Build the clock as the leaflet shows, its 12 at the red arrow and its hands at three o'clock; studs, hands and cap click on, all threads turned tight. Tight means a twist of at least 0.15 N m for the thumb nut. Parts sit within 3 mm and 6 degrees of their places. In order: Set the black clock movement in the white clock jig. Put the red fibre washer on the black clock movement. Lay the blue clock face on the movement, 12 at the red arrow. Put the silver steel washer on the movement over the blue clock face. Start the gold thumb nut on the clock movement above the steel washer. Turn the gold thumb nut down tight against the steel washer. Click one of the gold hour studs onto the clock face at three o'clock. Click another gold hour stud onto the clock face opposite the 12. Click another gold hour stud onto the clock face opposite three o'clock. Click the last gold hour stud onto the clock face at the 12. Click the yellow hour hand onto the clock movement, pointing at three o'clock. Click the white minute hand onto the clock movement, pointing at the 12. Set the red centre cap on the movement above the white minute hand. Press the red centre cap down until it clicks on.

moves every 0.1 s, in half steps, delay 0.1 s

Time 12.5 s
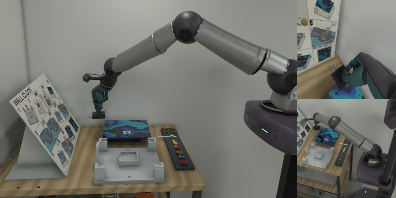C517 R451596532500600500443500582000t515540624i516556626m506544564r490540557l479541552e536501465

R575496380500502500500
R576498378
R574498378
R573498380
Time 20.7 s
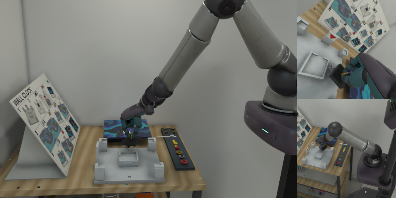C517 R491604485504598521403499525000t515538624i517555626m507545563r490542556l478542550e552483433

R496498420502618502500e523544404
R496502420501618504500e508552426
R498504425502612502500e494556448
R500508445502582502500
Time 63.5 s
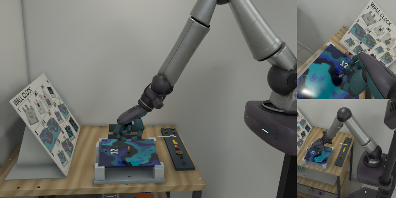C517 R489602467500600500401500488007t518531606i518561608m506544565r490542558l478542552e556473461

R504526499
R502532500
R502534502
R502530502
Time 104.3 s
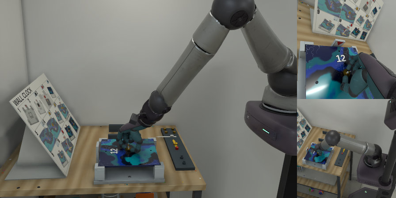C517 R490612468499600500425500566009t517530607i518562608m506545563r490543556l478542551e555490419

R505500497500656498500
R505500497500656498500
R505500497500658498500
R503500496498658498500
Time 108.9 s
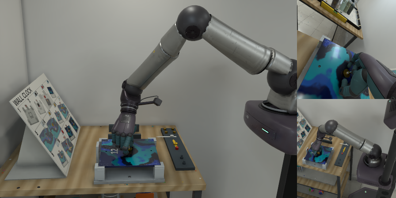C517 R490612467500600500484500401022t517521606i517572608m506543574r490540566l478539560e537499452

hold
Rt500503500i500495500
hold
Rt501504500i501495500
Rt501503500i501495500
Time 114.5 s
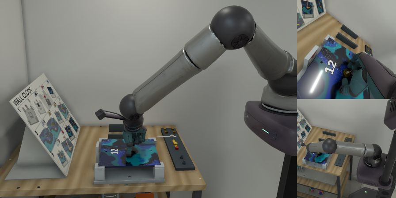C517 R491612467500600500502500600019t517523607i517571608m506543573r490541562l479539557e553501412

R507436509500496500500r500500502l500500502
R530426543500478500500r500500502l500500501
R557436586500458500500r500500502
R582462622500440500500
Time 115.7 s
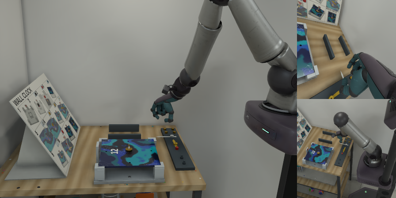C517 R523600517501600501425500566019t517523607i517570608m506543574r490540566l479539559e555475450

R585550617498438502500
R565580587498454502500
R544596555500470502500
R524580528
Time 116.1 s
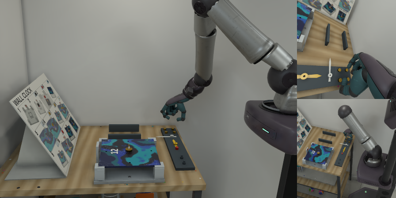C517 R536608535500600500407500537019t517523607i517570608m506543574r490540566l479539559e550482478

R510550512500494500500
hold
hold
R502502498
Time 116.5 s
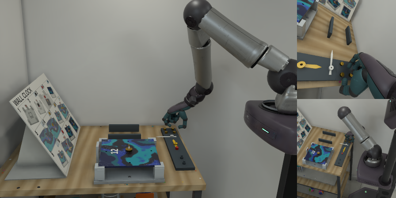C517 R537617537500600500406500533019t517523607i517570608m506543574r490540566l479539559e545492487

hold
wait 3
Rt501505500i501495500
Rt501506498i501494498m500500499r500500499l500501500
Rt501504500i501496500m500500501r500500501
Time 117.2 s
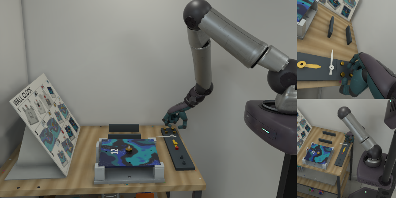C517 R537617537500600500406500533015t517525607i517568608m506543574r490540566l479539559e545493487

Rt500507497i501493497m500500499r500500499l500501499
Rt500500501i500500501m500500501r500500501l500500501
Rt500504498i501494498m500500499r500500499l501500500
R502500498t500497501i499503501m500500501r500500501l501500501
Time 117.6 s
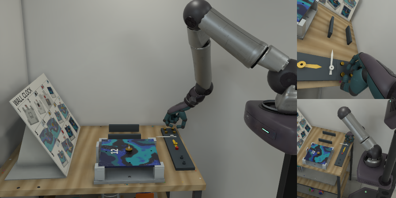C517 R537617537500600500406500533008t517531606i518563607m506543574r490540566l478539559e545493487

R500510498i499503501e490516498
R500522498
R500528500
R500528500
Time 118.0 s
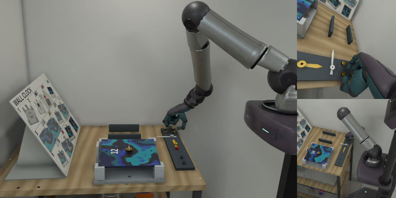C517 R537619537500600500406501533011t517529606i517566608m506543574r490540566l479539560e544494487

R502522500
R502514500
hold
R502502500
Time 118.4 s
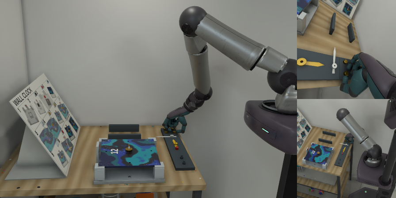C517 R537623537500600500406500533011t517528606i517566608m506543574r490540566l479539560e542498488

hold
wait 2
Rt500505500i501495500
hold
Ri501495500
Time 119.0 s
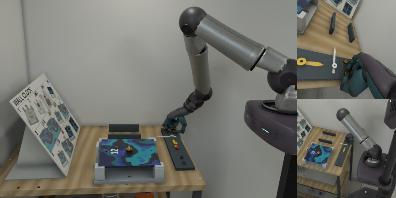C517 R537623537500600500406500533008t517530606i518564608m506543574r490540566l479539560e542498488

Ri500495500
Rt500501500i500495500
Rt500496500i500495500
Rt500499499i500499499
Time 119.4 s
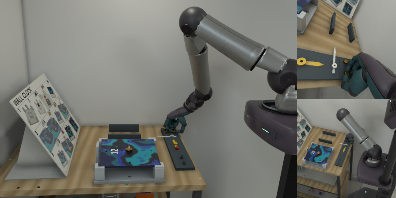C517 R537623537500600500406500533003t517533607i518559608m506543574r490540566l479539560e542498488

Rt501503498i501498498m500500498r500501498l500500498
Rt501506498i501496497m500500497r500500497
Rm500500497l500500497
R502496498t500505498i501494497m500500497r500500497
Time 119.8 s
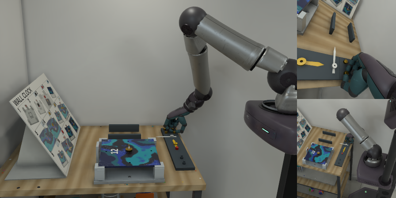C517 R537623537500600500406500533002t518533606i519558608m506543572r490540564l479540558e542498488

R502488498t500505498i501493497m500500497r500500497l501500498
R502476498m500500497l501500498
R502460500m500500497r500500497l500500498
R490440488
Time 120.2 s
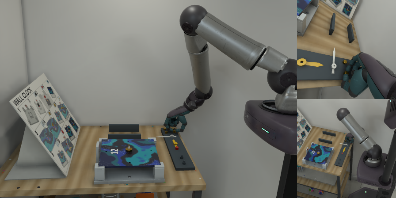C517 R537621537500600500406501533002t518534606i518558608m506543569r491540561l479540555e543497488

R470420469m500500497r499500497l500500498
R444420443
R422440419m500500497r500501498l500501498e525436403
R406466400
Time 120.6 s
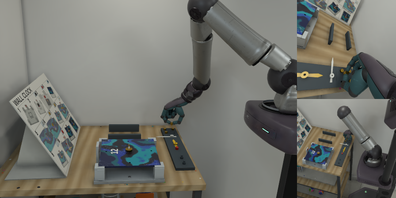C517 R532609532500600500406500533002t518534606i518558608m506543565r490540558l479540553e547486481

R395486392
R392494390m500501499r499501499l500501499
R392498390
R394498390
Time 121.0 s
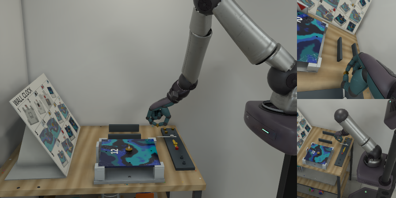C517 R514607515501600500406501533002t518534606i518558608m506544564r490541557l478541552e549481465

R394498390m500501499r500502499l500501499
R394502390e497510429
R394508390500500502500e490520434
R413512409
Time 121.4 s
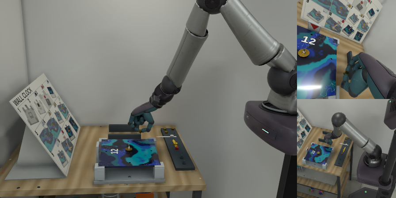C517 R497607497501600500406501533003t518534606i518558608m506545563r490543556l478542551e550480454

R446512443
R477510476
hold
hold
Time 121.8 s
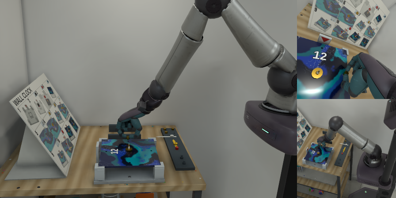C517 R488609487500600500406500533003t518534606i518558608m506545562r490543556l478542551e548483447

hold
hold
R504500501t500506497i502492495
R504502501i502491495
R504504501
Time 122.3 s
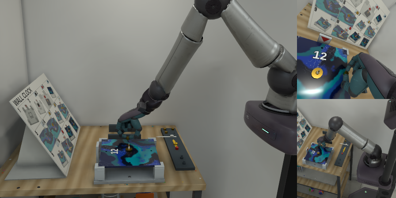C517 R488609487500600500406500533003t518534606i519558608m506545562r490543556l478542551e548484447

R504508501
R502510500
R502510500
hold
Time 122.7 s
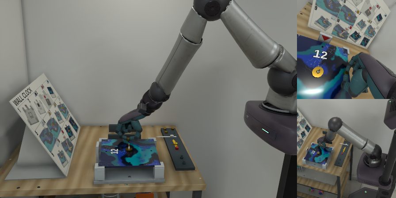C517 R488611487500600500406500533003t518534606i519558608m506545562r490543556l478542551e547485446

hold
R502500500
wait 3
R502504500t500508496i501490494m500500501
R502510500t501514493i503484490r500500501l501499501
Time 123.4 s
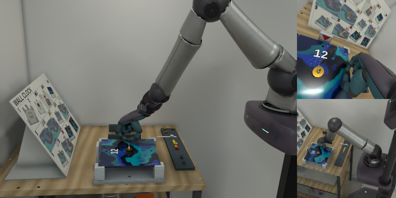C517 R488611487500600500406500533003t518534606i519558608m506545562r490543556l478542551e546486445

R502514500t502517490i504482487
R502520500t502518490
R502526500r500500499l500500499
R502530500i504482489m500500499
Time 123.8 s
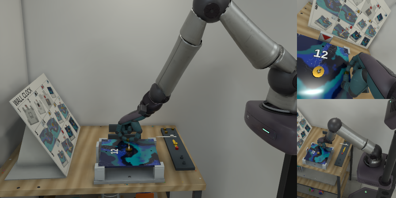C517 R488612487499600500406499533003t518534606i518558608m506545563r490543557l478541552e546486445

hold
hold
hold
R502518500t502516492i503483491
R502508500t502514494i503485493
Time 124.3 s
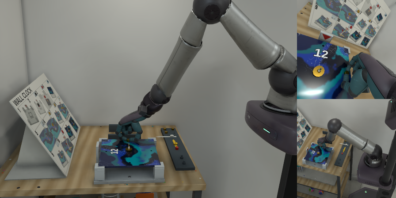C517 R488612487499600500406499533003t517534605i518558607m506545562r490543556l478541551e545487445

R502498500t501512495i502487494
R502490500t501511496i502488495
R502490500t501510496i502489495
Rt501509496i502490495
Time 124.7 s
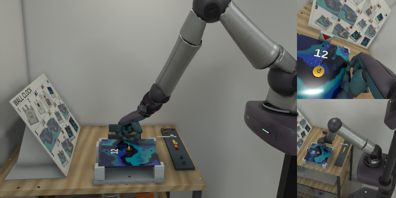C517 R488612487500600500406500533003t517534606i518558608m506545562r490543556l478541551e546486446

hold
Rt501508495i501491494
hold
Rt501508496
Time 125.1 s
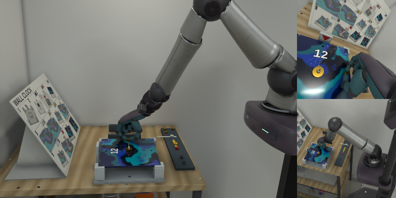C517 R488611487500600500406500533003t517534606i518557609m506545562r490543556l478541551e547485446

R502500500t501504498i501495497
R502504500t500500501i500499500
R502506500t500498500i500502500
Rt500495500i500504500
R502494502t500493499i499509499m500499503r500499502l500499501
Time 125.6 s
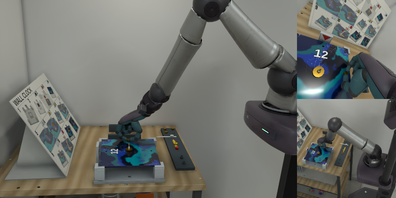C517 R488611487500600500406500533004t517533607i518558609m506545562r490543556l478541551e546486446

R502480502m500499506r500497503l501498505
R515464519t500499500i499504499r500498506l500499504
R541452549m500500506r500499504l501498504e530456539
R568454584i500499500m500500506l501499504
